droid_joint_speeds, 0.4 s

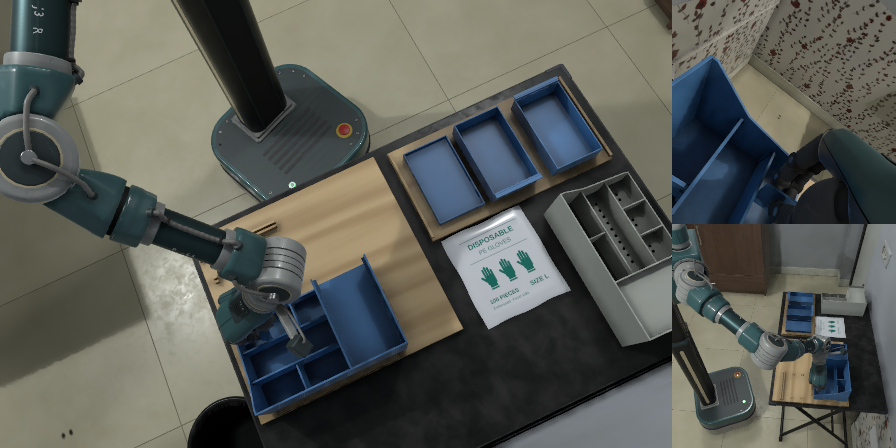R joints 64 55 -100 77 60 -81 148, 485 -422 63, 6 8 -100, -39 -92 -10, 0, tips 15 39 124, 24 53 125, 6 53 125, -10 42 56, -22 42 51. Torso joints 784. Base. Camera 722 -353 1004, -27 15 -95, 73 67 -10

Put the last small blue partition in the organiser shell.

[0.05, -0.26, -0.18, -0.17, -0.09, -0.29, 0.12, 1.00, 0.000, 0.000, 0.000, 0.000, 0.000, 0.000, 0.000, 0.000, 0.000, 0.000, 0.000, 0.000, 0.000, 0.000, 0.000, 0.000, 0.000, 0.000, 0.000]
